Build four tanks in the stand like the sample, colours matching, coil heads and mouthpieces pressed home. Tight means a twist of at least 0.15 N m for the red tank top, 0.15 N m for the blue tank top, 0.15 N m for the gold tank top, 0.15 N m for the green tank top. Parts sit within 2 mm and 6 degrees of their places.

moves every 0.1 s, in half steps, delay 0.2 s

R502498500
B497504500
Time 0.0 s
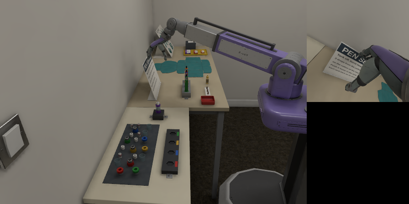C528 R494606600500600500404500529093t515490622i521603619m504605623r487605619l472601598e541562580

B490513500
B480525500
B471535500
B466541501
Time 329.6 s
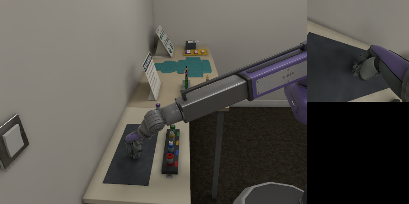C528 R465665443500600500420500560009t516536621i523561623m506560623r492531576l482532568e513609434

R504492500t500509497i499495499m499493497r500499496l501499496
R506484501r500499496l501499496
R519466496500498500500t500510497r500499496l501500496
R533444490r500499496
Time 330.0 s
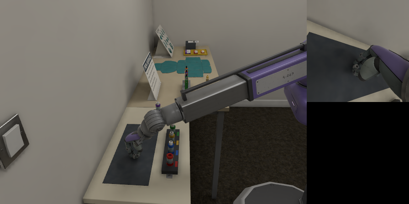C528 R465665442500600500420500560008t516536621i523561622m506559622r492530572l483530563e514608434

R559428478500496500500r500499496l500500498
R582428469500494500500r500499496l500500498
R601440461500492500500t500511496i499495499m500493498r500500496
R609460458500492500500t500513495i499494499m500492497l500501499
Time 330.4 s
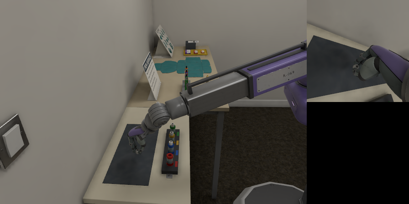C528 R473654439500600500419500558008t516537621i523561622m506559622r492528568l483530559e524597432

R607478458500494500500t500515494i499492498m500491496r500500497
R595490464500494500500r500500497
R571498474t500516494i499492498m500490496l501500500
R548500481500496498500
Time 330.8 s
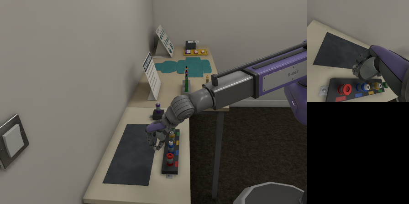C528 R493647431499600500416499555007t516537621i523560622m506558623r492528565l483531557e545592427

R527500489t500514495i499494499m500492497
Rt500511496i499496499m499493497
hold
R502498502498500500500
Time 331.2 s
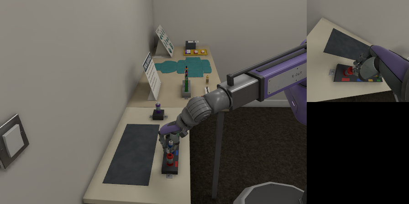C528 R502647427500600501415499553007t515536622i523559622m507558623r492528564l483531556e551592425

hold
hold
hold
R502506500504500502500
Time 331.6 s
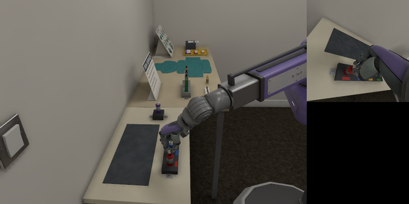C528 R502647427500600500415500553007t515536622i523560622m506558623r492528564l483531556e551592425

R504512500506500503500
R506514501
R504512500
R502508500
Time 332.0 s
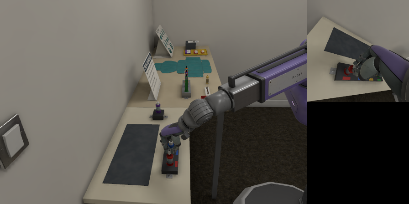C528 R502649427499600502415498553008t515536622i523560622m506558623r492528564l483531556e551594424

R500506500
R502502502
hold
hold
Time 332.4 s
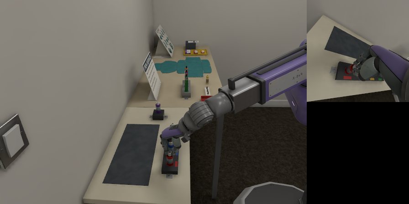C528 R502651427499600503415498553007t515536622i523560622m506558623r492528564l483531556e552596424

hold
R500498502498500500500t500506498i500498499m500496498r500500499
R500498502494500497500t499500500i500499500m500501500r500500499
Rt500499500i500501500r499500500
R502496502m500501500r499500500
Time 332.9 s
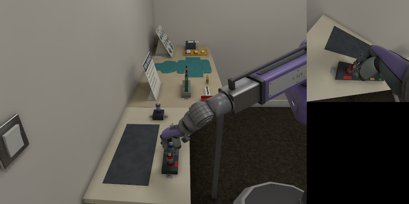C528 R502651427499600502415498553008t515536622i523560622m506558623r493528564l483531556e551595424

Rt501500500i500502501m500501500r500500499
Rt500499500m500501500r500500499
Rt500495500i500505501m500505500r500500501l500500501
Rt500493500i500508500m500509500r499501505l499500505
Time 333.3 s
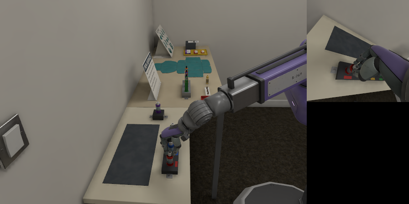C528 R503650427500600500415500553011t515534622i523561623m506560623r492528564l483531556e551595425

R502490502i500506500m500507500r499501506l500499507
R500484502i500502500r499503507l500501507
R498478504r500502507l500501504
R493480507r500502506l500501503
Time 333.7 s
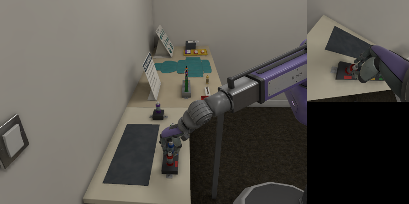C528 R503650427500600500415500553025t515528622i523568623m506568623r492529570l482530562e551594425

R487484513m501500500r500501505l500501502
R482490516l500501506
R482496516
R484500514
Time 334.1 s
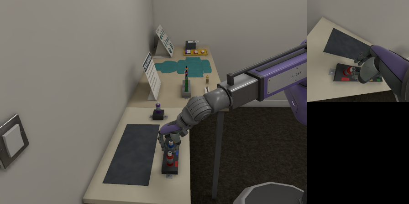C528 R501646429500600500415500553026t515527622i523568623m506568623r492531577l482532566e549592426

R491502509
R498506504
R502508502
R502508502
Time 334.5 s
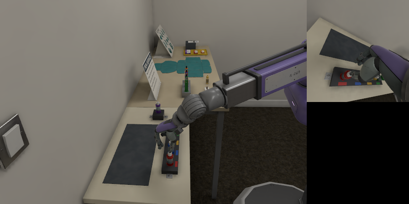C528 R498647431500600500415500553026t515527622i523568623m507568623r492532579l482532570e547592428

R502508502
R502512502
R502516502
R502518502t499498501
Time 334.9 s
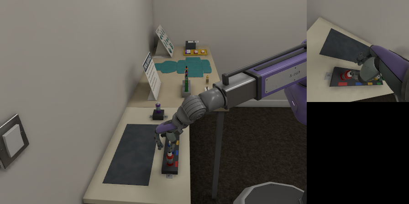C528 R498648431500600500415500553025t516528621i523568623m507568623r492532579l482532570e547593428

R500520502
R500524502t498497502
Rt498496502
R500522504
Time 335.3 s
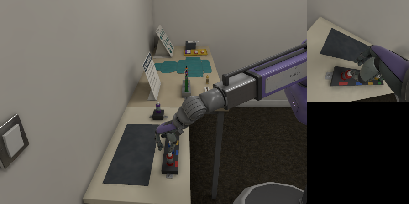C528 R498648430500600499415501552024t516529621i523568623m507568623r492532579l482532570e546593428

R500514504t498495503
R500504504
R500494502t498494503
R500488502
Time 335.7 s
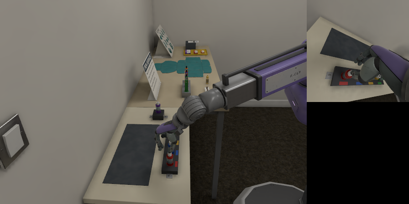C528 R498648430501600499415501552024t516529621i523568623m507568623r492532579l482532570e546593428

R502488502
Rt500501500
Rt501503499
hold
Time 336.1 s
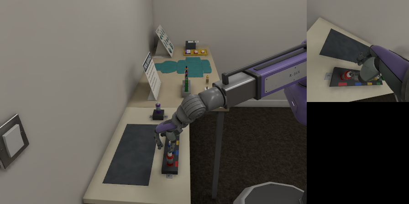C528 R498647431500600500415500553029t514524624i523568623m507568623r492532579l482532570e547592428

Rt501502499
R504494504t500499499i500502500m500501500
R509484509t500495500i500505500m500505500
R518466516t500492500i500509500m500508500
R529444525t500490500i500510500m500510500
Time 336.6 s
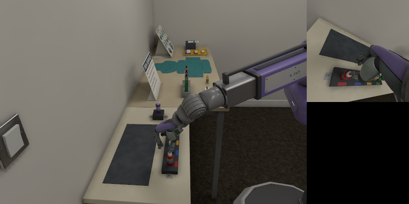C528 R498646431500600500415500553027t515526622i523569623m507569623r492532579l482532570e548591428

R540430537t500489500i500511500m500511500
R551420546t500490500i500509500m500509500
R553428546
R548446542
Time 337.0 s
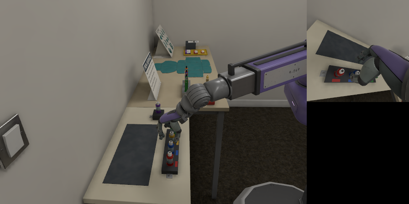C528 R503637435500600500415500553048t515516622i523579623m507579623r492532579l482532570e553584432

R535468532
R523484525
R514496516
hold
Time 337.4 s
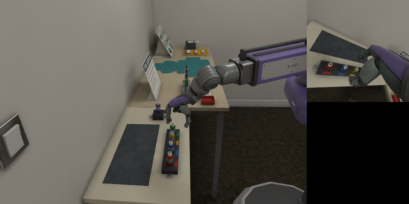C528 R513625443500600500415500552060t515510622i523585623m507585623r492532579l482532570e563574440

hold
hold
hold
hold
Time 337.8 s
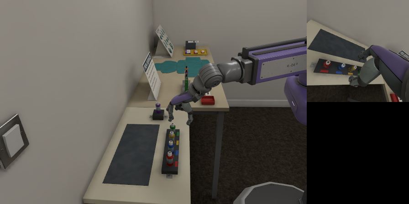C528 R514625445500600500415500553060t515510622i523585623m507585623r492532579l482532570e564574440

hold
hold
hold
hold
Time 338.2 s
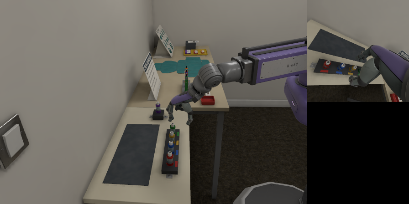C528 R514625445500600500415500553060t515510622i523585623m507585623r492532579l482532570e564574440

hold
hold
hold
hold
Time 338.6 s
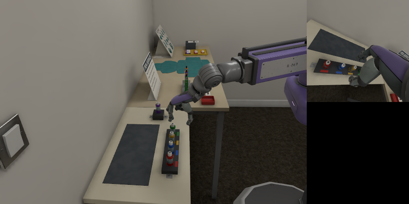C528 R514625445500600500415500553060t515510622i523585623m507585623r492532579l482532570e564574440

done
